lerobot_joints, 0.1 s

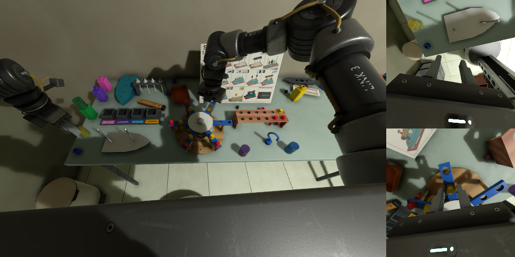R joints 101 9 -122 83 -61 14 17, 573 -115 922, 0 0 -100, -54 -84 0, 30. L joints 126 59 -126 126 -77 12 -56, 409 400 1033, 0 0 -100, -48 -87 0, 44. Torso joints 765. Base. Camera 120 -5 1446, 54 -4 -84, -7 -100 0
{"right_j1.pos": 101.0, "right_j2.pos": 8.8, "right_j3.pos": -121.8, "right_j4.pos": 82.9, "right_j5.pos": -61.2, "right_j6.pos": 14.2, "right_j7.pos": 17.3, "right_grip.pos": 28, "left_j1.pos": 126.3, "left_j2.pos": 59.5, "left_j3.pos": -125.5, "left_j4.pos": 126.4, "left_j5.pos": -77.0, "left_j6.pos": 12.0, "left_j7.pos": -56.3, "left_grip.pos": 40, "t1.pos": 764.6, "forward.pos": 0.0, "left.pos": 0.0, "turn_left.pos": 0.0}

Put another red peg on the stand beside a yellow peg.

{"right_j1.pos": 101.5, "right_j2.pos": 8.9, "right_j3.pos": -121.6, "right_j4.pos": 83.2, "right_j5.pos": -61.5, "right_j6.pos": 14.6, "right_j7.pos": 17.4, "right_grip.pos": 28, "left_j1.pos": 126.3, "left_j2.pos": 59.5, "left_j3.pos": -125.5, "left_j4.pos": 126.4, "left_j5.pos": -77.0, "left_j6.pos": 11.9, "left_j7.pos": -56.3, "left_grip.pos": 40, "t1.pos": 764.7, "forward.pos": 0.0, "left.pos": 0.0, "turn_left.pos": 0.0}
